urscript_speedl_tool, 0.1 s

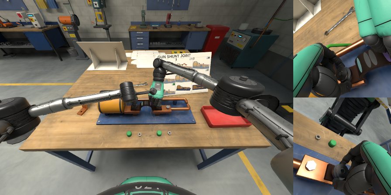R 67 429 376, 0 100 0, -19 0 -98, 16, tips 15 25 124, 15 69 125, 7 44 69, -10 40 62, -22 40 55. L -72 434 374, 0 100 0, 17 0 -99, 16, tips 15 -25 124, 16 -68 125, 6 -43 68, -10 -40 61, -21 -40 55. Base. Head 0 42. Camera 520, 0 70 71, 100 0 0

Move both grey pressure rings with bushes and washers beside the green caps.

speedl(in_tool([0.002, 0.012, -0.075, 0.00, 0.00, 0.04]), a=5) # right
rq_move(251) # right
set_thumb([0.005, 0.011, -0.001]) # right
set_index([0.006, -0.010, -0.001]) # right
set_middle([0.000, 0.000, -0.010]) # right
set_ring([0.000, 0.006, -0.016]) # right
set_little([0.000, 0.000, 0.000]) # right
speedl(in_tool([0.003, -0.002, -0.049, 0.00, 0.00, 0.00]), a=5) # left
rq_move(252) # left
set_thumb([0.000, 0.000, 0.000]) # left
set_index([0.000, 0.011, -0.005]) # left
set_middle([0.000, 0.000, -0.010]) # left
set_ring([0.000, -0.005, -0.015]) # left
set_little([0.000, 0.000, 0.000]) # left
set_base([0.000, 0.000, 0.00])
set_head([0.00, 0.00])
